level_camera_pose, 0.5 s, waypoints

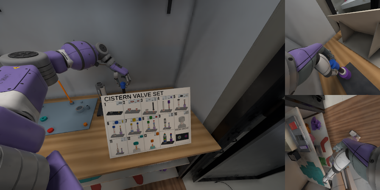R 121 661 -101, -75 12 65, 22 97 6, 96, tips 15 -12 123, 21 106 124, 4 106 125, -13 107 122. L -124 320 526, 0 100 0, -100 0 5, 29, tips 15 -23 125, 24 -67 126, 5 -67 126, -11 -43 56. Base. Head 35 37. Camera 1338, 0 61 79, 100 0 0
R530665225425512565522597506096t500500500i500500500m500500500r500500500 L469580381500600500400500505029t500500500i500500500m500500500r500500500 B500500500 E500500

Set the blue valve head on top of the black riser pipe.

L469580382499600499411499455042t500507499i499491499m500492499r500502504
